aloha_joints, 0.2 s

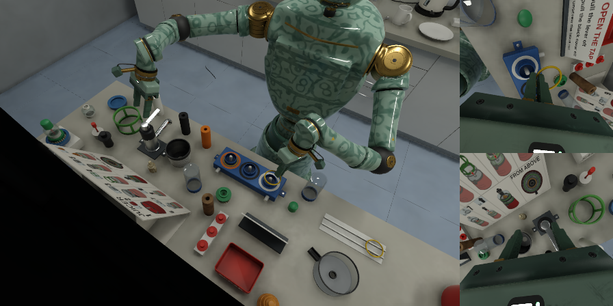R joints 85 59 -59 91 103 -111 -99, 591 -413 248, 37 -10 -92, -32 -95 -3, 60. L joints 57 25 -50 115 94 -132 -3, 489 92 135, 29 -15 -94, 86 -39 33, 4. Torso joints 287. Base. Camera 965 167 898, -49 -28 -82, -54 84 3
[0.997, 0.436, -0.873, 2.006, 1.649, -2.296, -0.057, 0.04, 1.481, 1.038, -1.038, 1.590, 1.800, -1.936, -1.726, 0.54, 0.287, 0.000, 0.000, 0.000]

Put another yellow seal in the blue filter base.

[0.969, 0.326, -0.938, 1.968, 1.564, -2.281, -0.060, 0.00, 1.478, 1.038, -1.037, 1.590, 1.799, -1.933, -1.727, 0.54, 0.288, 0.000, 0.000, 0.000]
